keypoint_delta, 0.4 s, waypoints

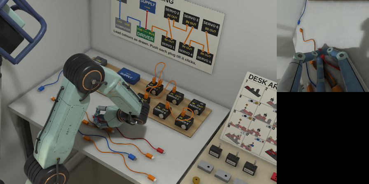R -111 1144 1189, -66 60 46, 50 80 -32, 10, tips 0 -14 145, 12 -3 144, -12 -4 144. Base. Camera 1152, 3 64 77, 100 -5 0

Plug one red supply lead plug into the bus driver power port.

R499505501489481507511517492t500490499i466490474m535491473 B500500500
